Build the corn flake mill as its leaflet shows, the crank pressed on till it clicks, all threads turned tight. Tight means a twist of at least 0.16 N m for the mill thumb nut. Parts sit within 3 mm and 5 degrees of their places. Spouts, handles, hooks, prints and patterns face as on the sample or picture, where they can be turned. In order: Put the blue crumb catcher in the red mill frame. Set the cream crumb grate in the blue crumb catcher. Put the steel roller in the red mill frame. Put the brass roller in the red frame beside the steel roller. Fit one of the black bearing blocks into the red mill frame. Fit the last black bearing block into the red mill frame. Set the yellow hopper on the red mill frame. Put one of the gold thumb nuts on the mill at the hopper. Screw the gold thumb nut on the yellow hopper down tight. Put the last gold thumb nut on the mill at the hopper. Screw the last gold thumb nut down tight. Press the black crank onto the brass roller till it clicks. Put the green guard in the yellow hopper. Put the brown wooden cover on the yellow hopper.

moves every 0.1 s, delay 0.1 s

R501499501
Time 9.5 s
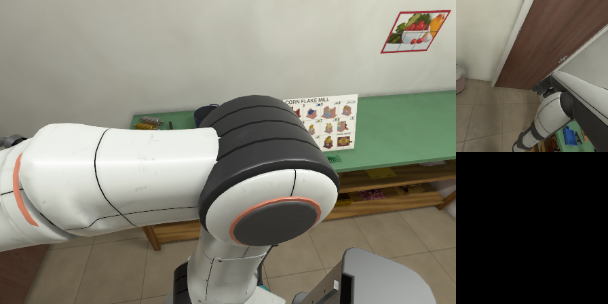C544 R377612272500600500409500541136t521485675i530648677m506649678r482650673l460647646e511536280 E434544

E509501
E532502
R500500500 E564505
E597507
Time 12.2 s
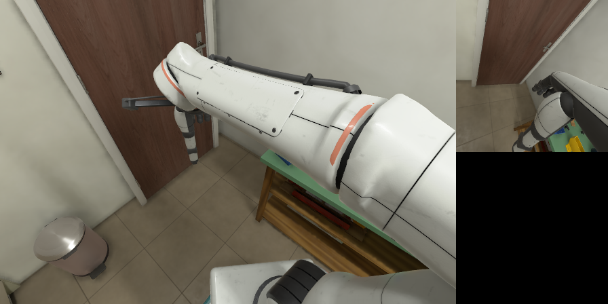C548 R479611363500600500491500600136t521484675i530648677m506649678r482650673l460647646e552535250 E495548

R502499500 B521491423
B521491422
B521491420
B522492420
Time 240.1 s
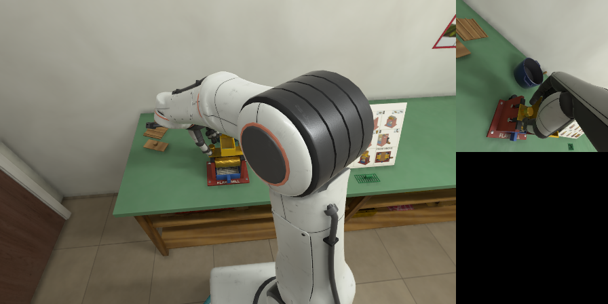C548 R487650392527596494522500598023t521535676i522597678m509562605r486557594l470555584e523539289 E495548

R494475500500499499500
R495473503499497499500t501499500i500502500
R499476510499494498500
R505480517500490497500
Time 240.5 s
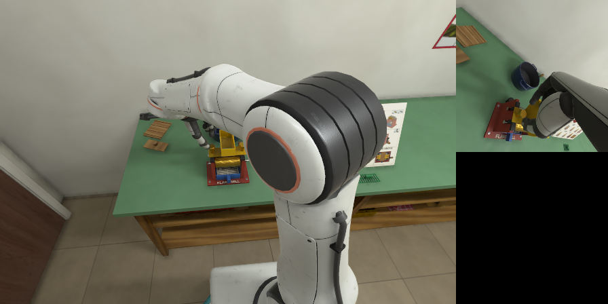C548 R485639393528596495519500598024t521535676i522598678m509562605r486557594l470555584e524538286 E495548

R513487523500486497500t500499500
R518490528500483496500
R521492529500483496500
R521491530501483496500
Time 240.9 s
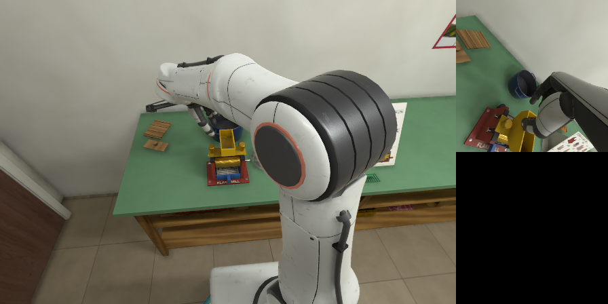C548 R490634403534594500501500600025t522534676i522599678m509562606r486557594l470555584e526538288 E495548

R521491530502482496500
R522492530502482495500
R522495529503482496500
R521496529503482496500
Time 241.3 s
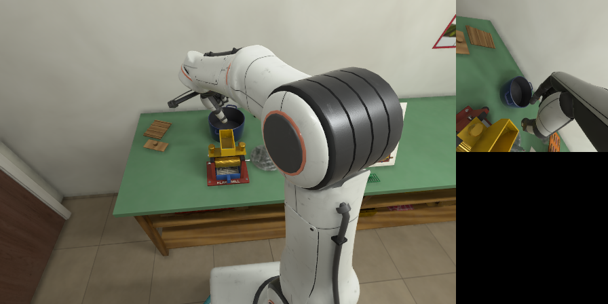C548 R500630419540591511471501596025t522534676i522599678m509562606r486557594l470555584e530538291 E495548

R522498529503482496500
R522499529503482497500
R521499527503483497500
R520500525503484497500
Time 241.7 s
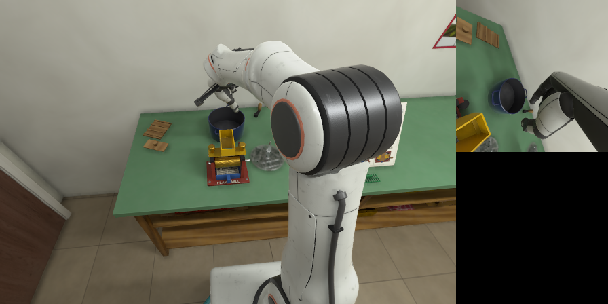C548 R508629432541588525446501584026t522534676i522599678m509562606r486557594l470555584e532540296 E495548

R519500524504486498500
R518499522504487498500
R517499521503487498500
R516500520503487498500
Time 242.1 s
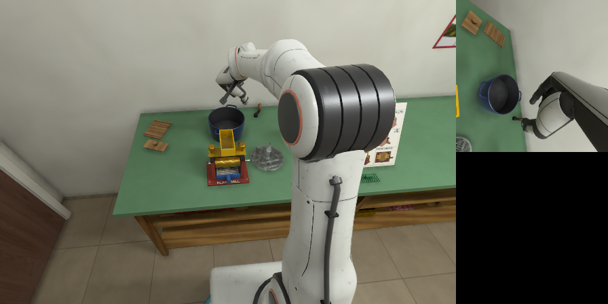C548 R515629442538585536431500573026t522534676i522599678m509562606r486557594l470555584e534542301 E495548

R517500521503487498500
R517501521503487499500
R518502522504486499500
R520504525504485498500
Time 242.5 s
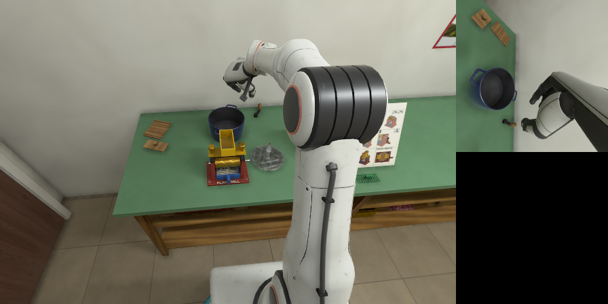C548 R522630454532582547417500556026t522534676i522599678m509562606r486557594l470555584e539546310 E495548

R521509527504484498500
R522515529505483499500
R523523529505483499500
R522530528505483499500
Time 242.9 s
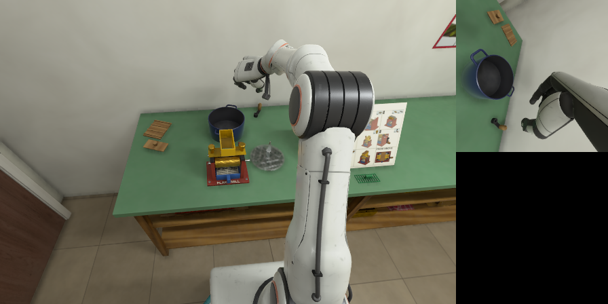C548 R529633465523579557407500537026t522534676i522599678m509562606r486557594l470555584e543553320 E495548

R521538526505483499500
R520542525505485499500
R519545523505487500500
R516546520504488500500
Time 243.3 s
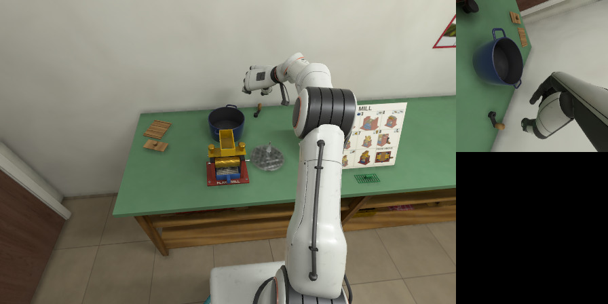C548 R537648478509574566401500514026t521534676i522599678m509562606r486557594l470555584e551571335 E495548

R514543517504489500500
R511539514503491500500
R508528510502495500500
R504516505502497500500
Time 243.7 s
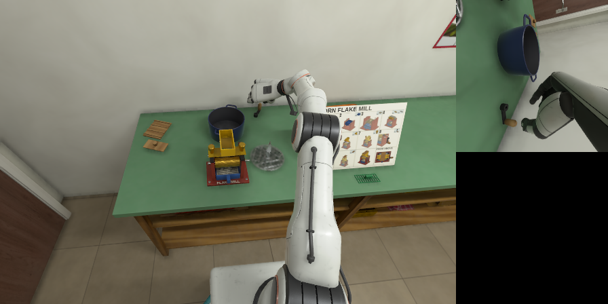C548 R543667486498571570400500497026t522534676i522599678m509562606r486557594l470555584e558596346 E495548

R502506502
hold
R500500499
R500499499
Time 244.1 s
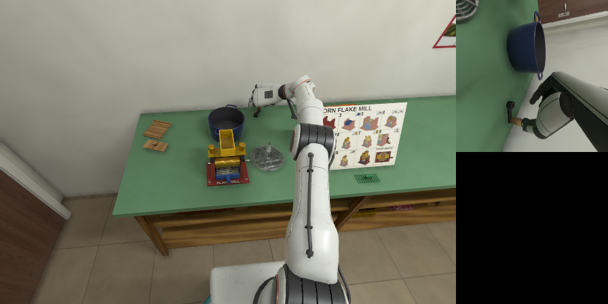C548 R544672488496570571400500494026t522534676i522599678m509562606r486557594l470555584e559604348 E495548

hold
hold
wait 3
R498498498
hold
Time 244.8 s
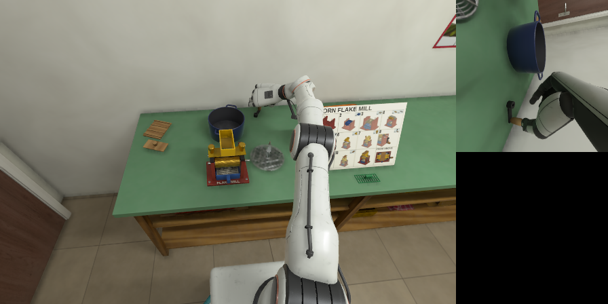C548 R544672488496570571400500494026t522534676i522599678m509562606r486557594l470555584e559603348 E495548

hold
hold
R499501499
R498503499500499500500
R497506500
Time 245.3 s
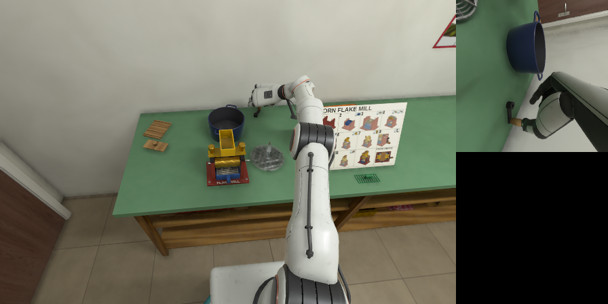C548 R543673488496570571400500494026t522534676i522599678m509562606r486557594l470555584e559604348 E495548

R496508500500499500500
R495511500500499500500
R496513500500499500500
R498514499
